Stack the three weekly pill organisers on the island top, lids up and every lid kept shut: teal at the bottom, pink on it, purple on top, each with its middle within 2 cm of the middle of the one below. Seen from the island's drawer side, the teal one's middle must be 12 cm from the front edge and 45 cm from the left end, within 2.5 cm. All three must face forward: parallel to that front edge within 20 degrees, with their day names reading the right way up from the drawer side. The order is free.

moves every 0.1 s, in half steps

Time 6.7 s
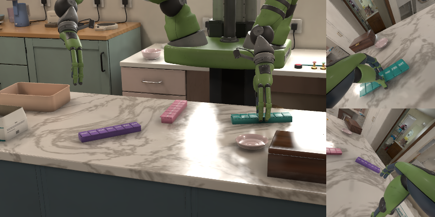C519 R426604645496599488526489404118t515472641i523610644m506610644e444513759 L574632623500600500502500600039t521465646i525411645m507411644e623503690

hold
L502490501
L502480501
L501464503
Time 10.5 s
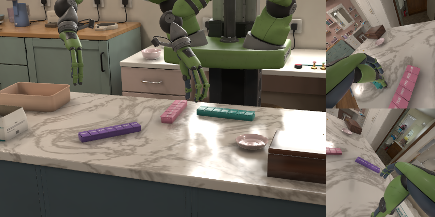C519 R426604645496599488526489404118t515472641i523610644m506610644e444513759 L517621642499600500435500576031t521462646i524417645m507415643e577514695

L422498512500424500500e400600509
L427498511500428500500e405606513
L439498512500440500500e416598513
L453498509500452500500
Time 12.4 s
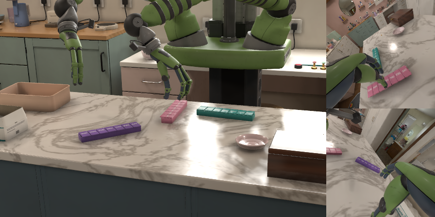C519 R426604645496599488526489404118t515472641i523610644m506610644e444513759 L501621644500600500405500531031t521462646i524417645m507415643e556536698

Lt499511501i499479499m500481501
hold
Lm499486499
hold
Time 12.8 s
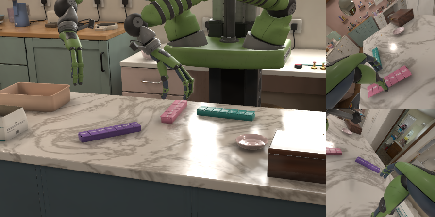C519 R426604645496599488526489404118t515472641i523610644m506610644e444513759 L501621644500600500405500531061t520472647i523396644m506396644e556536698

hold
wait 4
L503510502
L504522501
L504538501
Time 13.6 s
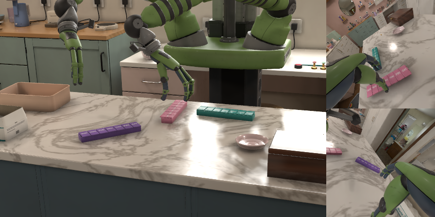C519 R426604645496599488526489404118t515472641i523610644m506610644e444513759 L501623644500600500405500531062t519473647i523396644m506395643e556537698

L503546499
L502546501
L502542501
L503532502
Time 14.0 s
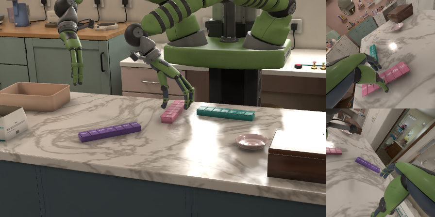C519 R426604645496599488526489404118t515472641i523610644m506610644e444513759 L501630644500600500405500531062t519473647i523396644m506395643e555541698

L503522502
hold
L502504501
hold
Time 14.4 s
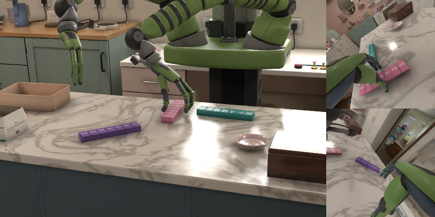C519 R426604645496599488526489404118t515472641i523610644m506610644e444513759 L501632644500600500405500531062t519473647i523396644m506395643e555542697

hold
hold
Lt500495499i500504500m500507500
Lt501493500i502507501m501507500
Lt501492500i502507501m501507500
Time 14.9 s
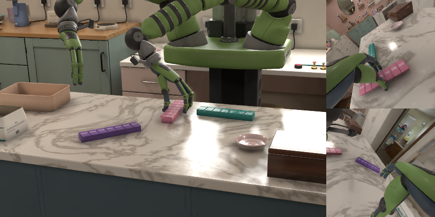C519 R426604645496599488526489404118t515472641i523610644m506610644e444513759 L501632644500600500405500531051t520467647i524401645m506402643e554543698

Lt501493500i502507501m501506500
Li500507500m500506500
Li500507500m500505500
Lt500497499i499507500m500505500
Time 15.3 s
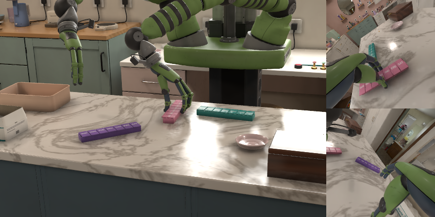C519 R426604645496599488526489404118t515472641i523610644m506610644e444513759 L501632644500600500405500531041t521464647i525408645m507408643e554543698

Li499507500m500505500
Lm500505500
Lt501494500i500507500
hold
hold
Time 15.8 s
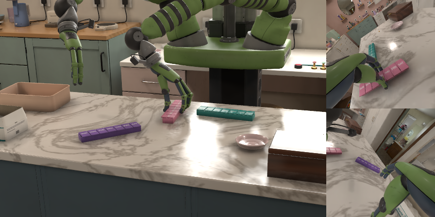C519 R426604645496599488526489404118t515472641i523610644m506610644e444513759 L501632644500600500405500531040t521465647i525411645m507411644e554543698

L503488502
L504474501
L504454501
L507436500500502500500
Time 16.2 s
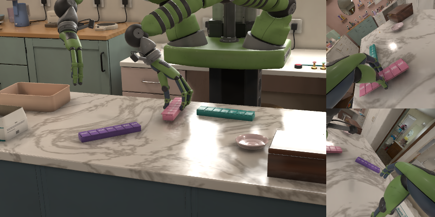C519 R426604645496599488526489404118t515472641i523610644m506610644e444513759 L501628644500600500405500531040t521465647i525411645m507411644e555541698

L514424500500510500500
L526422498500522500500
L542430495500538500500e560410490
L558446493500552500500
